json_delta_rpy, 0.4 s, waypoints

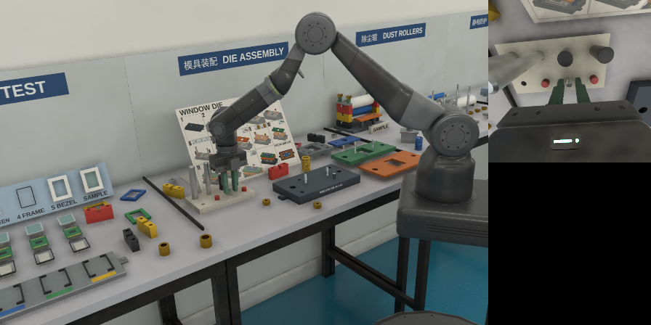R 674 76 43, 0 0 -100, -58 -81 0, 22. Base. Camera 127 1200 600, 38 -86 -35, -92 -38 -7

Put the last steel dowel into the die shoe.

{"arm": {"position": {"x": -0.1, "y": 0.1, "z": 0.0}, "grip": 0.00}, "base": {"forward": -0.1, "left": 0.2, "turn_left": 0.0}}
